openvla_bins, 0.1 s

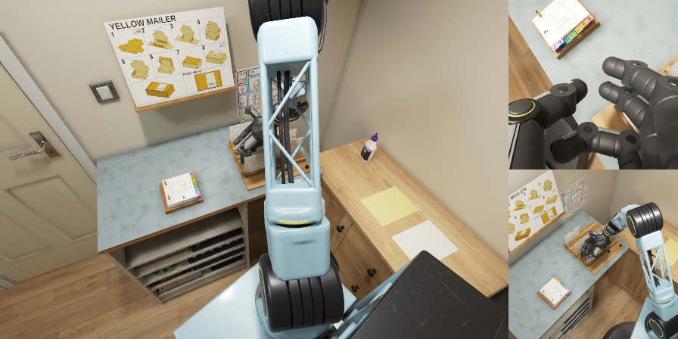R -50 -85 1004, -66 52 54, 26 -51 82, 12, tips 0 -19 176, 30 19 178, 0 17 178, -30 -25 119. Camera 906, 0 -65 -76

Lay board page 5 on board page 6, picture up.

137 124 131 134 123 118 20 128 128 128 128 128 128 128 128 128 128 128 128
